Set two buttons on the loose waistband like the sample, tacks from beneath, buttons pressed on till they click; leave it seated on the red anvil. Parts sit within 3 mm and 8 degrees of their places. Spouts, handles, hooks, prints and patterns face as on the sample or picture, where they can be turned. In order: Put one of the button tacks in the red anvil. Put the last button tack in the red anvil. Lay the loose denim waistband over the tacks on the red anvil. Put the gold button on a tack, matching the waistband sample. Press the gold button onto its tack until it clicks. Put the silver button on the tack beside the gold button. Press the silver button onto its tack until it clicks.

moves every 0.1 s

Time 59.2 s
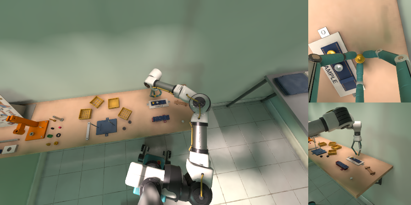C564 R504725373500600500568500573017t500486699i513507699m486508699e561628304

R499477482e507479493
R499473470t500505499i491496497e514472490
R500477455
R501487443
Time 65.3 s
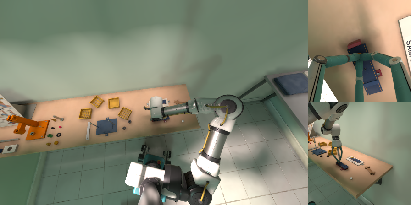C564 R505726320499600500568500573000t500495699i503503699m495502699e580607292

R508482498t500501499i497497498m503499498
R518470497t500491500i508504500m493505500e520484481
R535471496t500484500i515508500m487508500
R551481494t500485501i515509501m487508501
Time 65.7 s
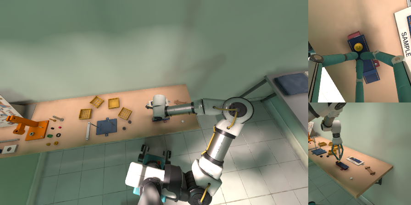C564 R512718318499600500568500573014t500485699i511506699m488507699e586602286

R561492494
R565497494i503502500e551505466
R564499494500500499500
R564500494
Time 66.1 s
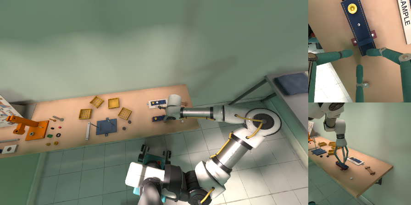C564 R534716316499600500568501573033t500477700i520511700m481511699e605603273

R564500494
R563503494e547524461
R557514495e545536467
R547527496e540549477
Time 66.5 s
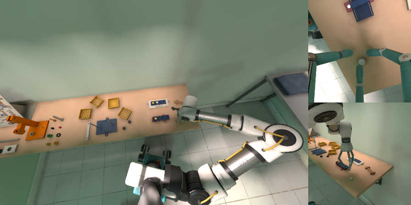C564 R556718315499600500569500573033t500477700i520511700m481511699e622611259

R530537497e526545491
R514539499e516538500
R503531499e509530504
R499521499e506525504
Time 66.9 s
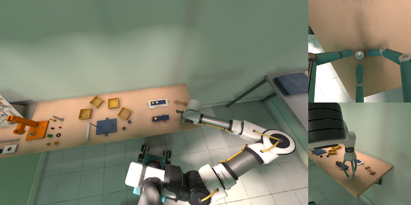C564 R564731314500600500568501573033t500477700i520511700m481511699e628625258

R499510499
hold
hold
R498499500
hold
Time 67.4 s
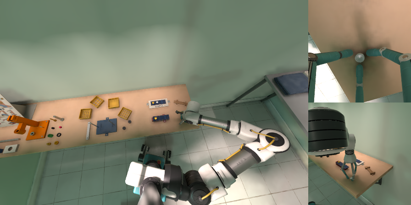C564 R564734315500600500569500573033t500477700i520511700m481511699e629629259

Rt500503500i497498500m502499500
R499499499t500506500i495497500m504498500
Rm504498500
Rt500506500i495497500m504498500
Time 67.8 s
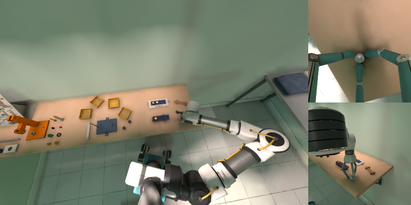C564 R564734315500600500569500573023t500483700i515509700m484510699e630629259

Rt500506500i495497500m504498500
Rt500506500i495497500m504498500
Rt500502499i497498499m502498499
Rt500505497i492495496m508495497
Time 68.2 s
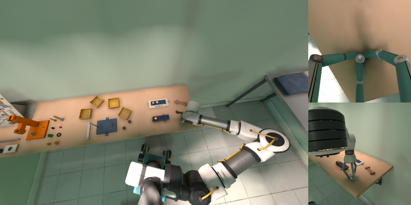C564 R564734315500600500569500573018t500486700i513508700m485509700e630629259

Rt500507497i490494496m510494496
R499496500m509495497
R499492500
R499486500
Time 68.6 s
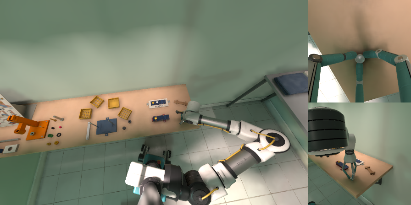C564 R564734315500600500569500573017t500487699i512507700m486508699e630629259

R499481499t500506498i491495497
R499481499
R499483499
R498489499
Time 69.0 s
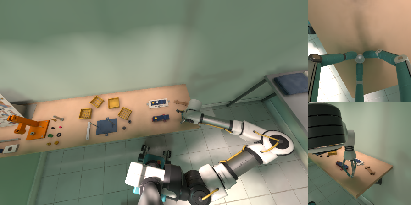C564 R564728315500600500569500573017t500487699i512507700m486508699e630626257

hold
hold
hold
R497493500
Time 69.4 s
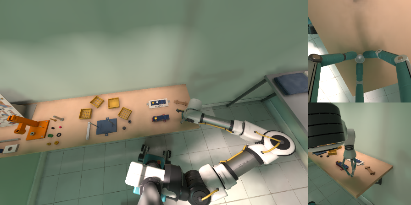C564 R564726315500600500569500573017t500487699i512507700m486508699e630626257

R494487500m510496497
R485478501
R475474502e487481510
R460477504
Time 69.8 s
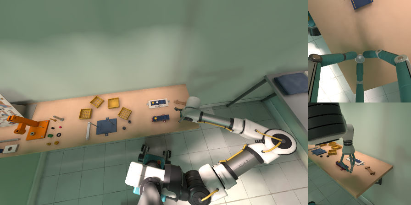C564 R558719315500600500569500573017t500487699i513507700m486509699e627622258

R448485505
R440493506
R438498506e462491541
R438500506e458492540
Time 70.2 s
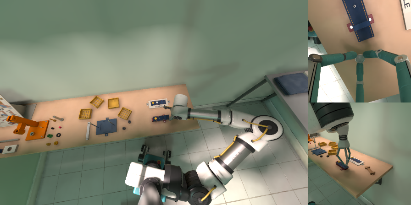C564 R538716317500600500569500573017t500487699i513507700m486509699e615615272

R439500506e457493537
R444501505e461497532
R451500505e465498526
R463500503
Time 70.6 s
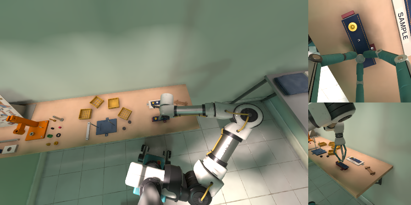C564 R519717319501600500569500573017t500487699i513507700m486509699e599613284

R474499503
R486500500
R494500500
hold
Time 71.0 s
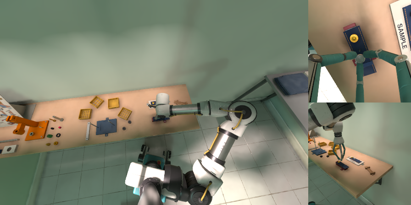C564 R515717320500600500569500573017t500487699i513507700m486509699e594613287

hold
hold
R499504499
R498510499t500505499i490496496m509494496
R498518498
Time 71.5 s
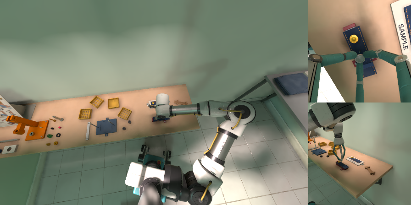C564 R514719320500600500569500573017t500486699i512508699m486508699e594614288

R498521499
R498517499
R499512499m510496497
R499508499
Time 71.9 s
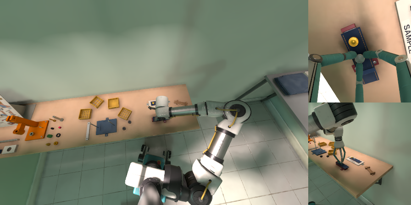C564 R514725319500600500569500573017t500486699i512508699m486508699e594617290

R499506499
hold
R499501500
hold
Ri491495497m510496497
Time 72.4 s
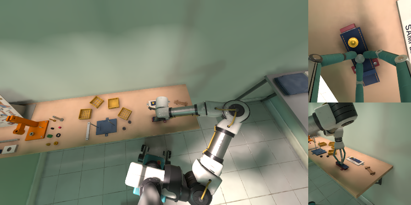C564 R514727319500600500569500573017t500486699i512508699m486508699e594618290

hold
Rt500504499i494496498m507497498
Rt500501499i498499499m502499499
Rt500499500i500501500m499500500
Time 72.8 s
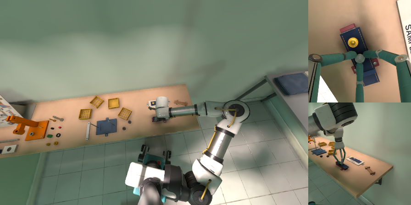C564 R514727319500600500569500573018t500486699i513508699m486508699e594618290

Rt500499500i501501500m499500500
Rt500498500i501501500m498501500
Rt500497500i502501500m498501500
Rt500497500i502502500m497502500
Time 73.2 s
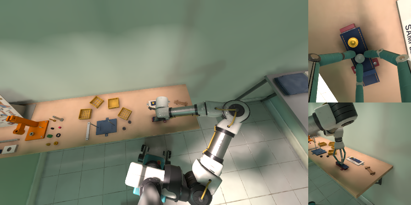C564 R514727319500600500569500573023t500483699i515509699m483509699e594618290

Rt500497500i502501500m499501500
Rt500498500i502501500
R500494499
R500490499t500503500i498498500m502499500
R500488499t500505500i496497500m504498500
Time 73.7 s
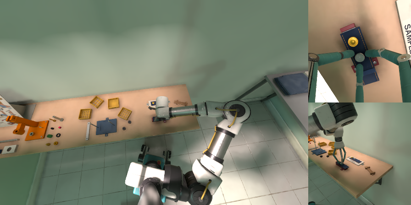C564 R515725319500600500569500573026t500481699i517510700m483510699e594618290

R500491499t500505500i496497500
R499495500t500505500i496497500m504498500
R499498500t500505500i496498500m504498500
R499500500t500505500i496498500m504498500
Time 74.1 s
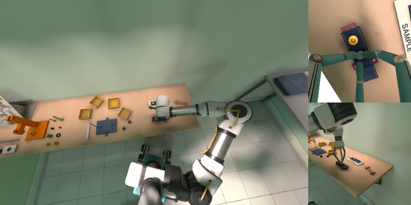C564 R515723320500600500569500573013t500488699i511506700m488507699e594617289

R499501499t500505500i496498500m504498500
R499502499t500505500i496498500m504498500
Rt500505500i496498500m504498500
R499502499t500504500i496497500m504497500
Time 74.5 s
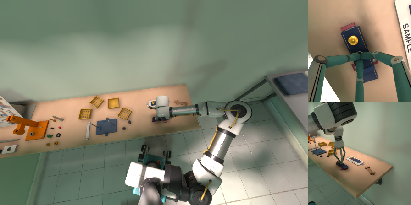C564 R515724319500600500569500573002t500495700i506504700m493505699e594617289

R499502499t500503500i496497500m503497500
R499504499m504497500
R499504499t500503499i497498499m502498499e498500501
R499506499t500508497i491494496m508495496e500502501
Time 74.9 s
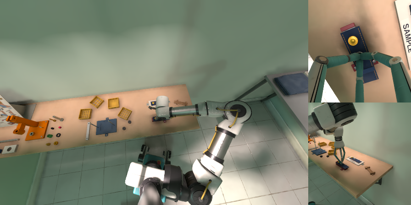C564 R515725320500600500569500573000t500495700i505503700m494504700e594617290

R499508499t500509496i489493495m510494495e499503502
R499510499t500509497m509495496
R500511499
hold
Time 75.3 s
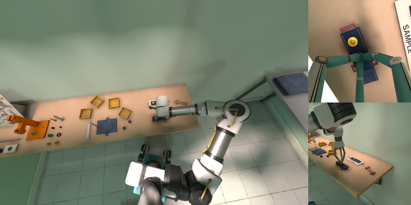C564 R515726321500600501568500573000t500497699i504504699m495503699e594618292

hold
hold
R500507499
R500504499
R500498499
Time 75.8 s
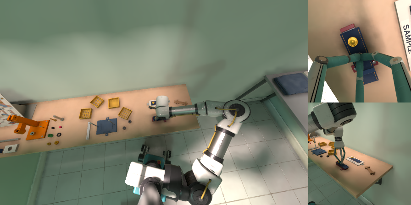C564 R515726321500600500569500573000t500497699i504504699m495504699e594618291

R500491498t500507498i491493497
R500483498t500499499i498498498m501499498
R499474498t500484500i512506500m488506500
R499469499t500474500i522511500m480511501
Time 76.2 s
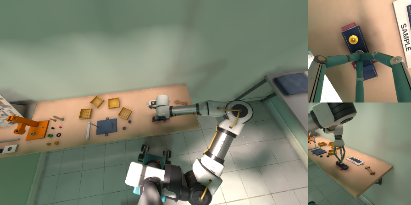C564 R515721320500600500568500573004t500492699i506504699m492504698e595615289

R499467499t500477501i521512501m480511502
R499468500t500488500i512507500m489507500
R498470499
R499475499m499501500e501488492
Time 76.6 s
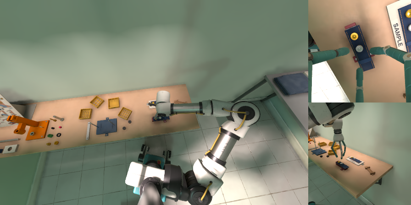C564 R515710320500600500569500573049t500469700i527516700m473516699e596611286

R498479499
R499484499
R499488500
hold
